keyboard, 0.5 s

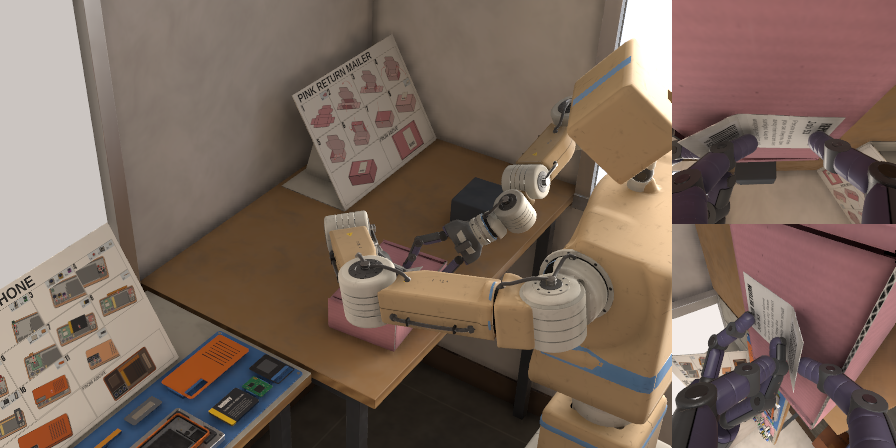R 156 1232 1618, -82 57 -5, 55 77 -33, 16, tips 0 -15 146, 0 18 148. L 93 1246 1633, 28 74 61, -90 -1 43, 40, tips 0 28 146, 0 -29 147. Base. Camera 2135, 0 57 82, 100 0 0

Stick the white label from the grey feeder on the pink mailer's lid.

R> d21 r2 s14 x2 index 0 -4 0 L> z8 thumb 0 2 0
